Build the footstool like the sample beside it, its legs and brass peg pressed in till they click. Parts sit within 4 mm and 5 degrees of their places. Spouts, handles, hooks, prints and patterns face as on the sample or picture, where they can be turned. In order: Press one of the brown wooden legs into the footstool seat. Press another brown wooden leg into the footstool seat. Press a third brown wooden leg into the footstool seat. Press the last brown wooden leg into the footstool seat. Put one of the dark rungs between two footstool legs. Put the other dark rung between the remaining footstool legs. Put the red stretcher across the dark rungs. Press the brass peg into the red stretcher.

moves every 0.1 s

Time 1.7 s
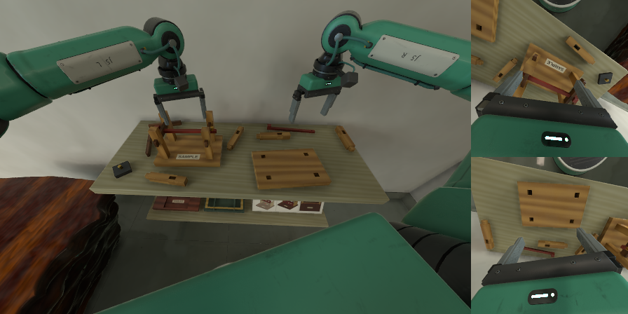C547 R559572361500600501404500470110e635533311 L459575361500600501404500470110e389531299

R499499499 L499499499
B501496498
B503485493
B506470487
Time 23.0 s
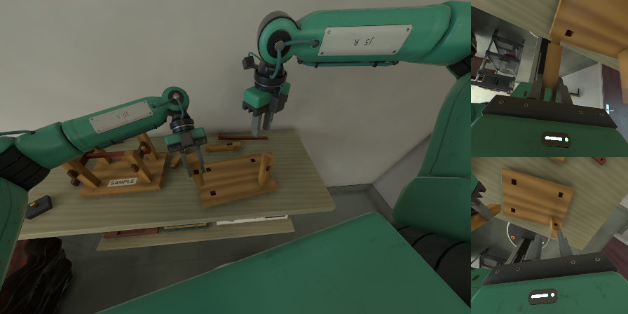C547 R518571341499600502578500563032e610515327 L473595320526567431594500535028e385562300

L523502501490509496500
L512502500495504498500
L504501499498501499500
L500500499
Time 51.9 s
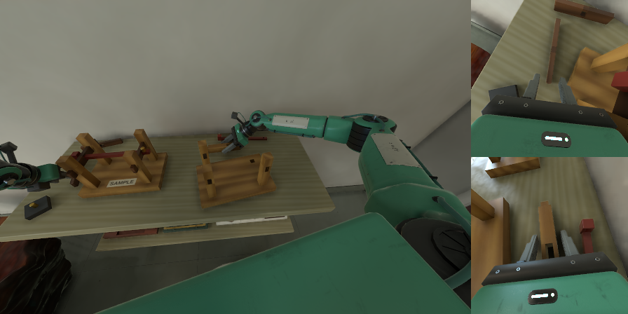C547 R484633387425565488484499599047e601575342 L339621335479583551592500538040e339559216

R501499499500500500460
R501499499500500501460
hold
R500499499500500500500
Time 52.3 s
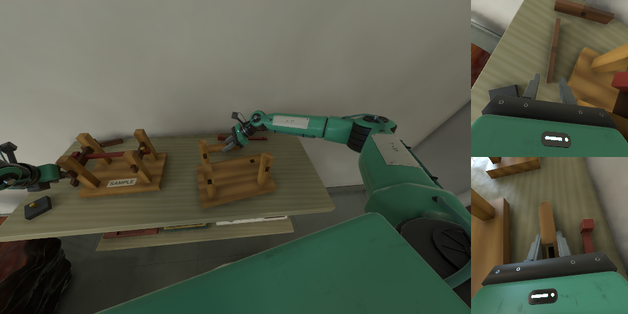C547 R484633387424564488484499599028e601576342 L339621335479583551592500538040e339559216

hold
hold
hold
R501493500
R502487499
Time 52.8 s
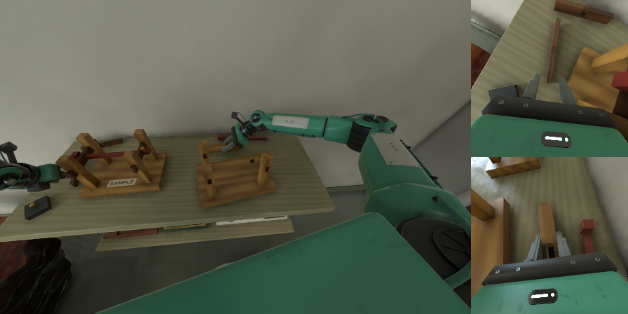C547 R484632387424564488484499599028e601575342 L339621335479583551592500538040e339559216

R503479498501503497500e503481502
R506474497501507492500e506467502
R511472496501513486500e504455503
R515475494500517481500e500446503 Le499500503
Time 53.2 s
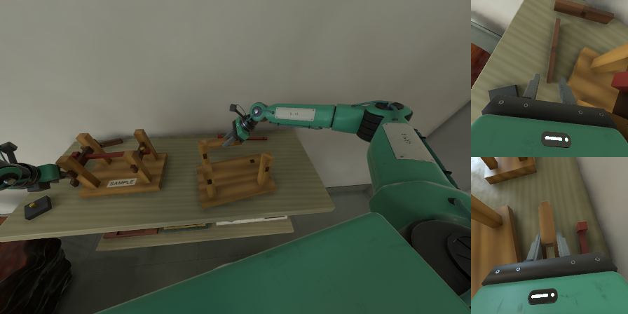C547 R486623386431573497495499600028e603562342 L339622335479583551592500538040e339559216

R517478492498521477500e492441503
R520480491496524474500e485446503
R522480490494525473500e477453504
R522480489492524474500e475459503
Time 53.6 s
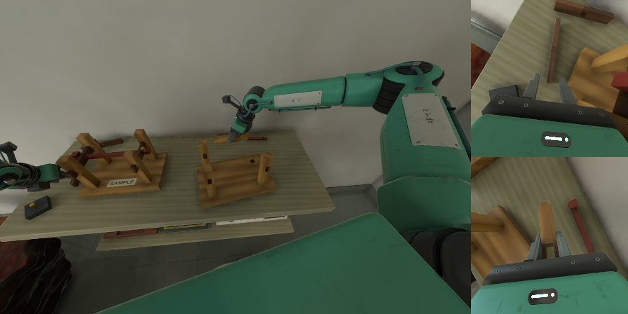C547 R494614383463592511528500596028e599539343 L339621335479583551592500538040e339558216

R522479488489524475500
R521478487487525476500
R520477485485525477500
R520478483483524479500
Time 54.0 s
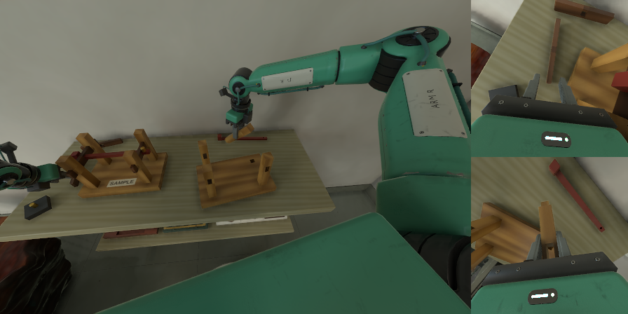C547 R502606378495600504557500582028e588526344 L339621335479583551592500538040e339558216

R520479481481524481500
R520481480479525482500
R520485478477525484500e486500504
R520490477476524487500e493506504
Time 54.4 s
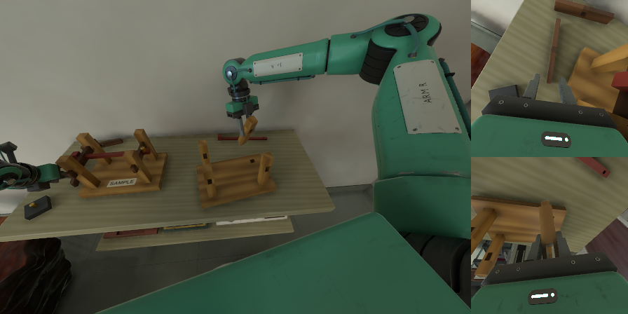C547 R512597369520593469585499552028e581523345 L339621335479583551592500538040e339558216

R518495479478521490500
R515500482482517493500
R510502488488511496500
R506502493493507498500
